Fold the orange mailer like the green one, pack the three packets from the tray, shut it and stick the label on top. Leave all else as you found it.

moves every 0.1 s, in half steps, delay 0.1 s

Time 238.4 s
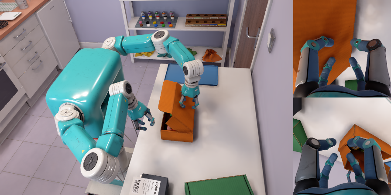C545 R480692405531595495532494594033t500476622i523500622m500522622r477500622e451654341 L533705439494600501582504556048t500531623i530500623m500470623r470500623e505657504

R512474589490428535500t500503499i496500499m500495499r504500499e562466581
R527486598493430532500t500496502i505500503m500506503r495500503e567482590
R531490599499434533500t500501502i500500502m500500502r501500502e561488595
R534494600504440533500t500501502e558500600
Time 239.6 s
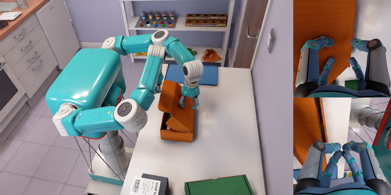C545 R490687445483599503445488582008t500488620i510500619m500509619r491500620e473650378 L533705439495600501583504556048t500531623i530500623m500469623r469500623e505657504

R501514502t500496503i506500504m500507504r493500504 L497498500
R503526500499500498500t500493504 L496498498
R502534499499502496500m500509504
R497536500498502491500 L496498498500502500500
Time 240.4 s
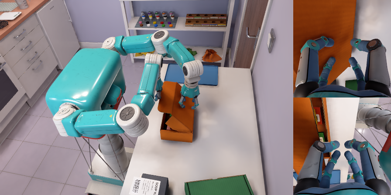C545 R490699445493600501444495583019t500484623i516500623m500516623r486500623e474655376 L532705439495600501583504556047t500531623i530500623m500470623r470500623e505657504

R509538498496502483500
R509532498496502485500r496500501 L496504501m500497501
R507516499498500491500r495500502
Rr494500502 Li502500500m500496501
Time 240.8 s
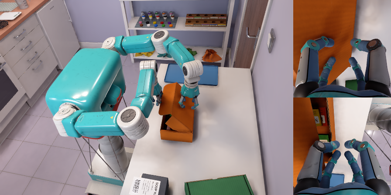C545 R492708445507600499444505583019t500484623i516500623m500516623r487500622e474658375 L532705439495600501583504556046t500531623i530500623m500471623r470500623e505657504

hold
Rr494500502 Li502500501
R509502498499502498500r493500502
R519512495499502493500e499498498 Lm500495501
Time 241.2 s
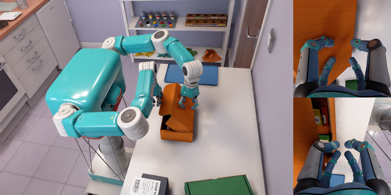C545 R492708445509600498444507583019t500484623i516500623m500516623r486500622e474658375 L532705439495600501583504556046t500531623i529500623m500471623r470500623e505657504

R530520493499502490500r492500502 L496506501i503500501m500495502
R535522492497502490500 L494508502m500494502
R530520493498502491500r491500502 L491510502
Li504500501
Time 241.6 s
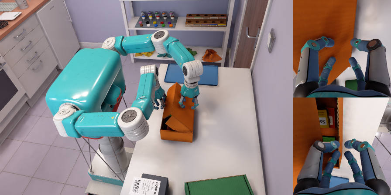C545 R498714444516599497444512582019t500484623i516500623m500516623r485500623e474659375 L532705439494600501583504556046t500531623i529500623m500471623r470500623e505657504

R506498498
Lm500493502
Rr494500502
R503498500501502502500 Li505500501
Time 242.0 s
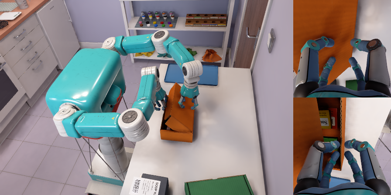C545 R498714443516599497445512582019t500484623i516500623m500516623r483500623e474659375 L532705439494600501583504556046t500531623i529500623m500471623r470500623e505657505

R501508502502502509500r495500502 L491510502
R498516501503500513500 L488514502m500492502
R497518503503500516500 L487516503
R494518502504502520500r497500501 L487516503
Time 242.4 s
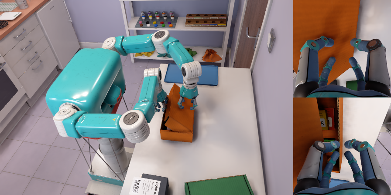C545 R498718444508600499444506583019t500484623i516500623m500516623r482500624e475663375 L530707439494600501583504556047t500531623i530500623m500470623r469500623e506658506

R494518502504502520500 L487516503
R493514501504500517500 L488512505
Rr499500500 L491508502i504500501
R500498500501500504500
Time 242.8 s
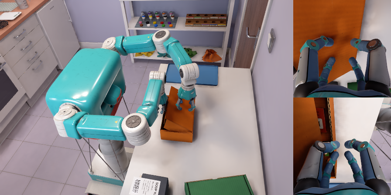C545 R496721444497600501444497583018t500485623i516500623m500516623r481500624e476667375 L529709440495600501583504556047t500531623i531500623m500470623r470500623e506658507

Rr501500500
Rr501500500 Li503500501
R500498500 L494504502500500497500
R498506501499500506500t500499500r502500499 L491506502499500496500
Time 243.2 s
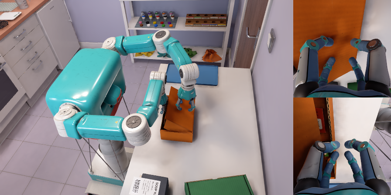C545 R496722444496600501444497583018t500485623i516500623m500516623r482500624e476667375 L529709440495600501583503556048t500531623i531500623m500470623r469500623e506658507

R497510503501500510500r502500499 L490510503499500493500
R497512503502500512500r502500499 L490512503499500493500
R496510501503500510500t500498500 L490512503i502500501m500493501
R494508502503500513500 L490514503
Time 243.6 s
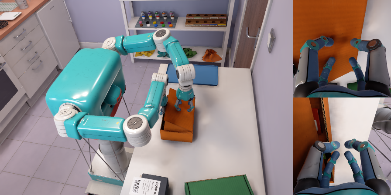C545 R494724444490599502445493583018t500485623i516500623m500516623r484500623e476669376 L528711440500600500583501556048t500531623i531500623m500470623r470500623e507658509

R494506502502500512500 L490516503
R496504501501500507500 L491516502m500493501
R494500499501498504500t500498501 L491514502
R494500499501498504500 L491514502
